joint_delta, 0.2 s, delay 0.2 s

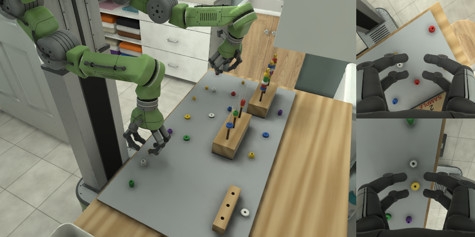R joints -2 -55 81 71 130 117 -45, 361 -233 47, 2 -19 -98, -99 -12 0, 27, tips 18 -22 130, 18 22 131, -18 22 130, -18 -21 130. L joints 3 -25 86 38 108 149 -10, 416 261 97, -26 17 -95, 55 84 0, 26, tips 18 21 131, 18 -21 131, -18 -21 130, -18 21 131. Torso joints 792. Base. Camera 713 -689 649, -36 68 -64, 88 47 0

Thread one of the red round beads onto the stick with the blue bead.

R500501500499500500500501t500500500i500500500m500500500r500500500 L639461445557517469549501t500500500i500500500m500500500r500500500 B500500500
